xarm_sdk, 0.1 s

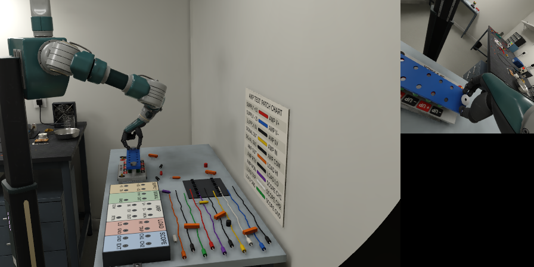R 431 43 90, 1 -1 -100, -83 56 -1, 29, tips 15 25 125, 24 69 125, 6 69 125, -10 40 66, -21 40 59. Base. Camera -447 -1554 627, 61 75 -26, 78 -63 -1
arm.set_servo_cartesian([430.7, 43.0, 90.0, -179.5, -0.2, -124.4])
arm.set_gripper_position(261)
arm.move_thumb(15.0, 24.5, 124.5)
arm.move_index(24.2, 68.9, 125.2)
arm.move_middle(6.1, 69.0, 125.1)
arm.move_ring(-10.1, 40.0, 65.7)
arm.move_little(-21.1, 39.6, 59.2)
base.move(0.0, 0.0, 0.0)

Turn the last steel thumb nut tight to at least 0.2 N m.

arm.set_servo_cartesian([430.1, 43.1, 89.6, -179.6, -0.1, -96.9])
arm.set_gripper_position(263)
arm.move_thumb(15.1, 24.4, 124.5)
arm.move_middle(6.1, 69.5, 125.1)
arm.move_ring(-10.1, 40.0, 65.8)
arm.move_little(-20.8, 39.5, 59.2)
